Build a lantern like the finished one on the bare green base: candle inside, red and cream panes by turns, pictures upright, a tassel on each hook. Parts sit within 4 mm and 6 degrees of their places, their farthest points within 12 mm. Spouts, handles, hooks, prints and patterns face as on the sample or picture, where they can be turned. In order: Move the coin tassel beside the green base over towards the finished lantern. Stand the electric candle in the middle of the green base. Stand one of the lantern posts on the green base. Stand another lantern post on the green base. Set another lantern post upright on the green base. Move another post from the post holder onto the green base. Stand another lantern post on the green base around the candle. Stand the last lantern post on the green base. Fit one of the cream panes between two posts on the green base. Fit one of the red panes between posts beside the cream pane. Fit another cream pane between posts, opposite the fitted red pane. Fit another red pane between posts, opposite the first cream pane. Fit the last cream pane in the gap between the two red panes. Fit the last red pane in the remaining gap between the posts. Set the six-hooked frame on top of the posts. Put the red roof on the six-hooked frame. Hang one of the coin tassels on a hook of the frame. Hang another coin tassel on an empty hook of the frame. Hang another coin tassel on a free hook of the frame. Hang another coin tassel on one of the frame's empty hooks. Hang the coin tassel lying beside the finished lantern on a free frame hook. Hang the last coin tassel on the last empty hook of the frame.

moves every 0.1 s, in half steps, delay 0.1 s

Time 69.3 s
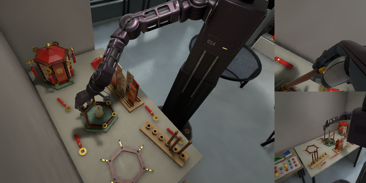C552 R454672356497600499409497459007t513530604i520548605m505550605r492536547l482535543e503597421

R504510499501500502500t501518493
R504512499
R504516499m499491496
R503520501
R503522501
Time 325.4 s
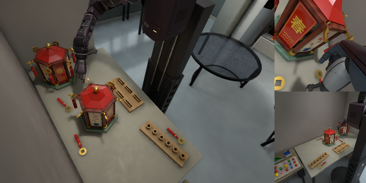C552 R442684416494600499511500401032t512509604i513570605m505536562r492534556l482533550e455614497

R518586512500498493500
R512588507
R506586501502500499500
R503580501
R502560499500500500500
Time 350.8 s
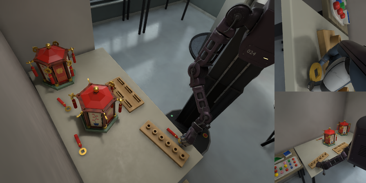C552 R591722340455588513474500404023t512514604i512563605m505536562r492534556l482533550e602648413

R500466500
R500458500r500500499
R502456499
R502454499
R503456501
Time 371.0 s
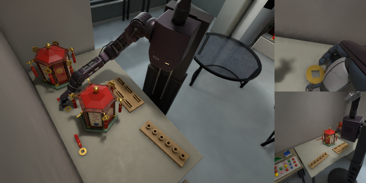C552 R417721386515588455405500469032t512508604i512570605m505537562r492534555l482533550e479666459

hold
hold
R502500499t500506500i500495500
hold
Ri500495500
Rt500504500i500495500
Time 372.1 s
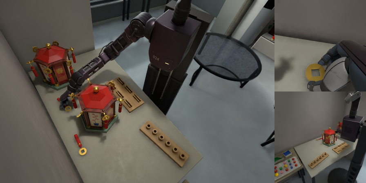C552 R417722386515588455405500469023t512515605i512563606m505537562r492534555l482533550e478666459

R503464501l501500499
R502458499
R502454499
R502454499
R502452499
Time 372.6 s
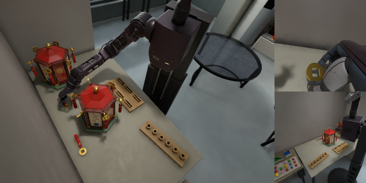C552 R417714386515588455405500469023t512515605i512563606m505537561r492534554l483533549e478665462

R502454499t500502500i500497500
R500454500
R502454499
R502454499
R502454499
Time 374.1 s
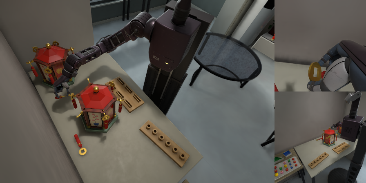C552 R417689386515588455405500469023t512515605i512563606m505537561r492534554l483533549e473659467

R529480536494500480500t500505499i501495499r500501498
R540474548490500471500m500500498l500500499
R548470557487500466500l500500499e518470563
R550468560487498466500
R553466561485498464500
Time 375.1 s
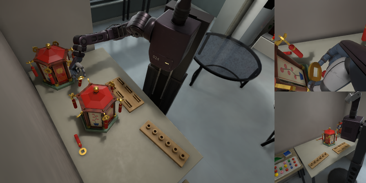C552 R438676410552562441414538465022t512515604i513562605m505537558r492535552l482533547e485650489

R540484502492498481500e512486518
R527492487e505496504
R513498484
R506500491502500499500
hold
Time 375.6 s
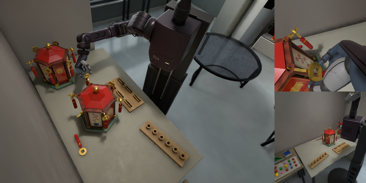C552 R447672411560551438421547462022t512515604i513562605m505537558r492535552l482533547e488647494

hold
R502502492
R503504486502502499500
R505506482t501505500
R508506483502502499500
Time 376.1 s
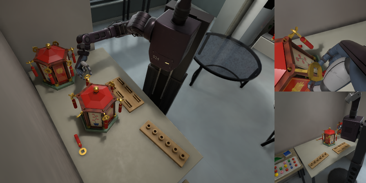C552 R447672410560551438421548463022t512515604i513562605m505537558r492535552l482533547e488647493

R509506482
R509506482
R509506482
R510508483
R508510487
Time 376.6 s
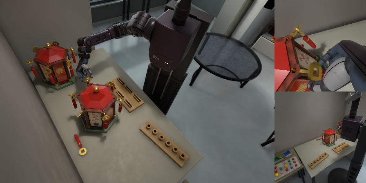C552 R449674406560551438421549464022t513515605i513562605m505537558r492535552l482533547e487648492

R507510488
R503506493
hold
hold
R502502499t501503500i500496500
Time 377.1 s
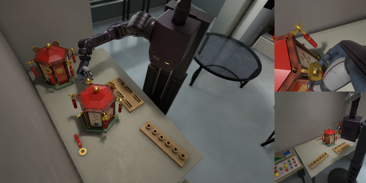C552 R450676404560551438421549464022t513515605i513562605m505537558r492535552l482533547e487649491

Rt500501500i500499500
Rt500499500i500501500
Rt499497500i500504500
Rt499495500i500505500
Rt500494500i500506500m500500502r500500501l500500501
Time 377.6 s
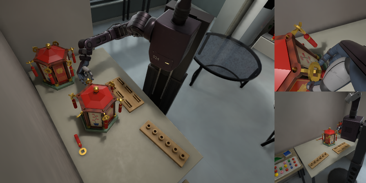C552 R450676404560551438421549464024t513514605i513564606m505537558r492535552l482533547e487649491

Rt500496500m500500503r500500502
Rm500500503r500499502
Rm500500502r499500502l500500501
Rl500500501
Rm500500501r500500501l500500501
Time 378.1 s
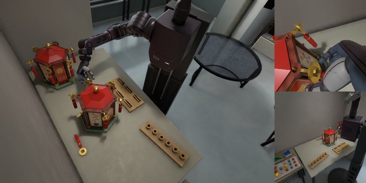C552 R450676404560551438421549464032t513508605i513570606m505537561r492534554l482533548e487649491

Rl500500501
hold
hold
hold
hold
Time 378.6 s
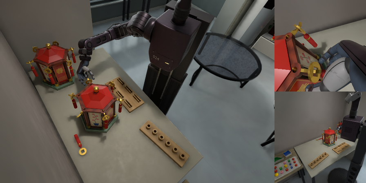C552 R450676404560551438421549464032t513508605i513570606m505537562r492534555l482533550e487649491

hold
hold
hold
hold
hold
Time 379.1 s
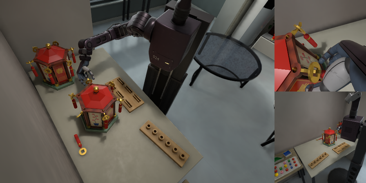C552 R450676404560551438421549464032t513508605i513570606m505537562r492534555l482533550e487649491

hold
hold
hold
hold
hold
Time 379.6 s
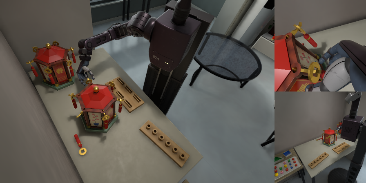C552 R450676404560551438421549464032t513508605i513570606m505537562r492534555l482533550e487649491

hold
hold
hold
hold
hold
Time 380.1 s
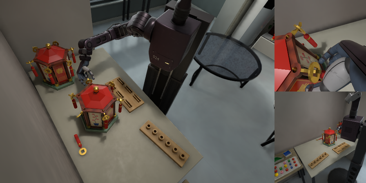C552 R450676404560551438421549464032t513508605i513570606m505537562r492534555l482533550e487649491

hold
hold
hold
hold
hold
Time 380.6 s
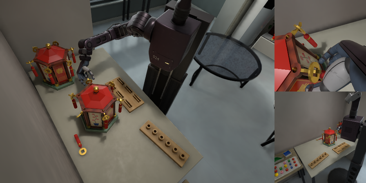C552 R450676404560551438421549464032t513508605i513570606m505537562r492534555l482533550e487649491

hold
hold
hold
R501490497
R501474497
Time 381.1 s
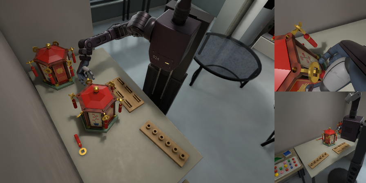C552 R450676404560551438421549464032t513508605i513570606m505537562r492534555l482533550e487649491

R502448499
R502428499
R502408499e466456513
R501398497e458442516
R502400496e461446510
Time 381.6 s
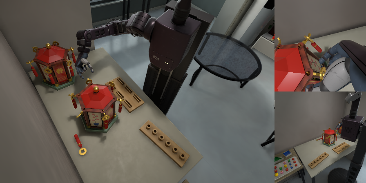C552 R450662404559551438420549464032t513508605i513570606m505537562r492534555l482533550e483644493

R502412496e467454505
R502434496e475460505
R501460497e484470506
R502480499
hold
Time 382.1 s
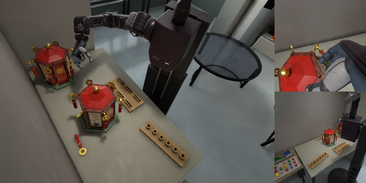C552 R450643404560551438421549464032t513508605i513570606m505537562r492534555l482533550e475633495

hold
R501500497
hold
hold
hold
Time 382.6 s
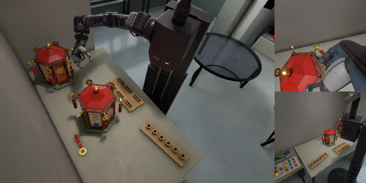C552 R450642404560551438421549464032t513508605i513570606m505537562r492534555l482533550e475632495

hold
R502490496e498488501
R501474497e498472501
R502460499e500460500
R502458499e502458499
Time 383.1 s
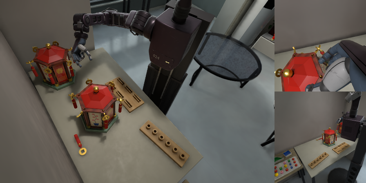C552 R450639404560551438421549464032t513508605i513570606m505537562r492534555l482533550e475630495

R503468498e502468499
hold
hold
hold
hold
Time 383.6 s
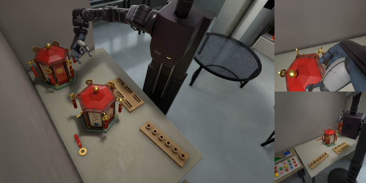C552 R450634404560551438421549464032t513508605i513570606m505537562r492534555l482533550e475624495

hold
B500501502
B502506510
B504514525
B506523541
B507531555
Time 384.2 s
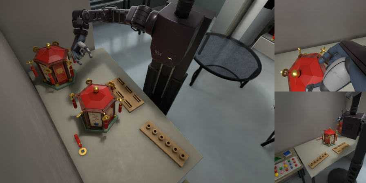C552 R452634400562550440422549461032t513508605i513570606m505537562r492534555l482533550e475624491

B508536564
B508539571
B508541574
B508540571
B508535563
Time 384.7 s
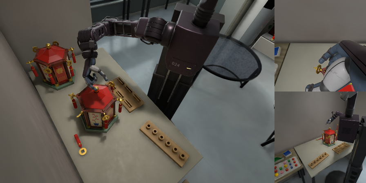C552 R474634365573551454432549446032t513508605i513570606m505537562r492534555l482533550e477624456

B507530554
R497500502500500500500 B505523542
B503514526
hold
hold
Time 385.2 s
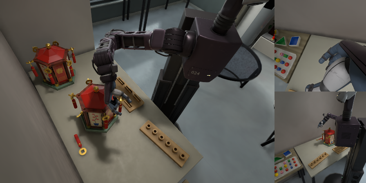C552 R502634337581551470444549433032t513508605i513570606m505537562r492534555l482533550e485624431

R499500503
hold
hold
hold
hold
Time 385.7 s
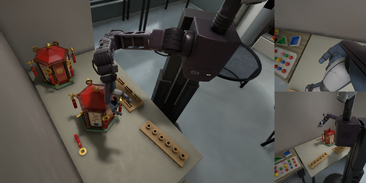C552 R501634338581551470444549433032t513508605i513570606m505537562r492534555l482533550e485624431

hold
R502500499
R505500497
R507504493
R510508486500498500500e497506488
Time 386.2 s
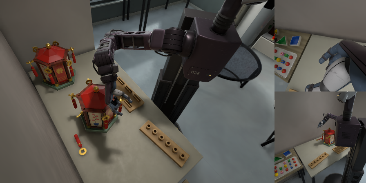C552 R502634338581551470444549433032t513508605i513570606m505537562r492534555l482533550e484624431

R513512479502496499500e495512479
R517514474e494514473
R520518469503496501500e490512468
R524522464503494501500e490512463
R528524459504494502500e489512455
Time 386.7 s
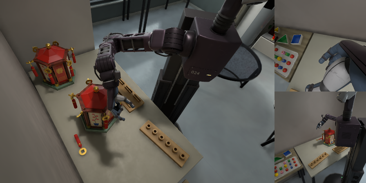C552 R505637333582551473446550432032t513508605i513570606m505537562r492534555l482533550e483626425

R531526457505492504500e488510453
R533528456504492507500e487508448
R533528456506492508500e488504446
R531528457505492511500e488500443
R529528457506492516500e487494441
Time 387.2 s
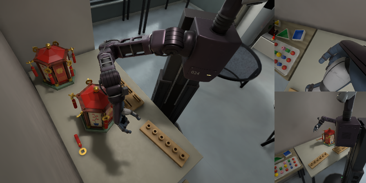C552 R512644323581555480449551431032t513508605i513570606m505537562r492534555l482533550e480628413

R525530459505494518500
R519530461506496523500
R510530464505496525500e487474448
R500530468506498527500e486468454
R491530472505500528500e487462458
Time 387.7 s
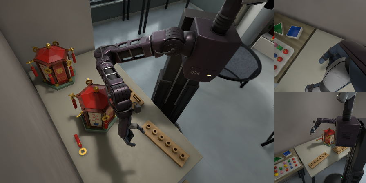C552 R516652313572568488445546430032t513508605i513570606m505537562r492534555l482533550e476624398

R481526479503502529500e488460467
R470524484502502532500e488458475
R459522489502504532500e489458481
R451520492502506532500e490458485
R445516496501508531500e492458491
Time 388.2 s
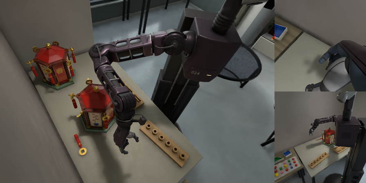C552 R509659308552585489434532432032t513508605i513570606m505537562r492534555l482533550e473615390

R441512501501510531500e492460496
R438510505502510528500e494468502
R441508509501510526500e494472506
R440506511500510524500e493470512
R446504512499510520500e495474511
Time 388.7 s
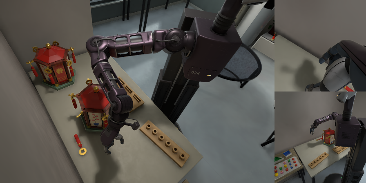C552 R493663308529595487423515438032t513508605i513570606m505537562r492534555l482533550e471606389

R450504515500508517500e496478512
R457504515501508516500
R463502513502506513500
R472502512499506510500
R478502510500504507500
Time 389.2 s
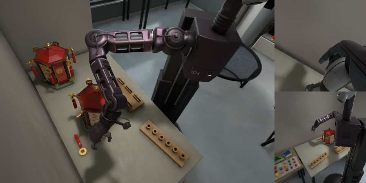C552 R480664311513598486417503444032t513508605i513570606m505537562r492534555l482533550e471601392

R486500507
R495500503499502503500
hold
R503500501
hold
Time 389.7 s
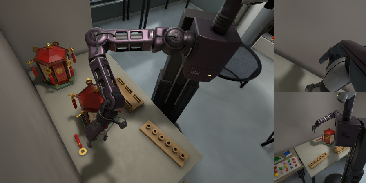C552 R476664313510598485416500446032t513508605i513570606m505537562r492534555l482533550e471601393

hold
hold
hold
R503498501
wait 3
R497510502504502502500
R489524502511504505500
R477548506518506509500
R467568508526510514500
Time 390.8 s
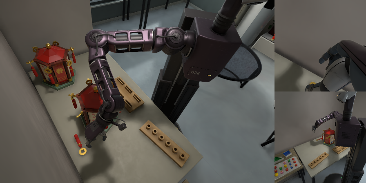C552 R475667313507599489415501448032t513508605i513570606m505537562r492534555l482533550e471602392

R461584510532512515500
R458588509533514517500
R457590512534514518500
R456590513534514518500
R456590513536514517500
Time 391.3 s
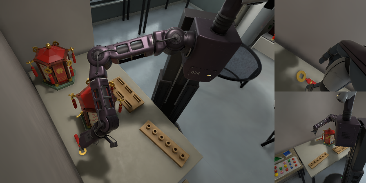C552 R464688316495599516410502457032t513508605i513570606m505537562r492534555l482533550e474612381

R455592511534514515500
R458588509533514517500e554560430
R462582508527512515500e561560430
R476560504518506512500
R491540504
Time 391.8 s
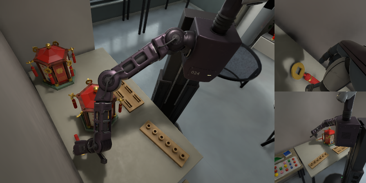C552 R453710320487589543405501469032t513508605i513570606m505537562r492534555l482533550e485627364

R499518503501500502500
R499506503
hold
hold
R503498501
R503502501
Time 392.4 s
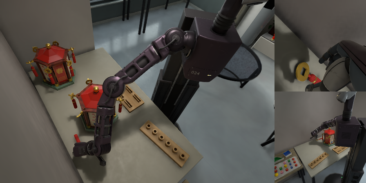C552 R452714320486588545405501469032t513508605i513570606m505537562r492534555l482533550e490632361

R503510501
R503520501
R503532501499500503500
R502534499
R502528499
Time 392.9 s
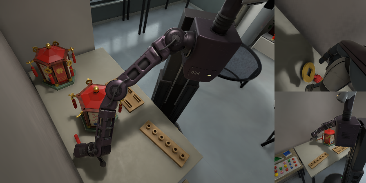C552 R452718320486588545405500469032t513508605i513570606m505537562r492534555l482533550e493635359

R501516502
hold
R501500502
hold
Rt500504500i500496500
R503498501
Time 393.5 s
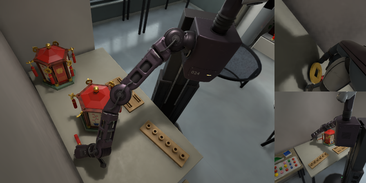C552 R452722320485588545405500469032t513508605i513570606m505537562r492534555l482533550e498638357

Rt500504500i500495500
Rt500504500i500495500
Rt500504500i500494500
Rt500504500i500494500
Rt500500499i500498500
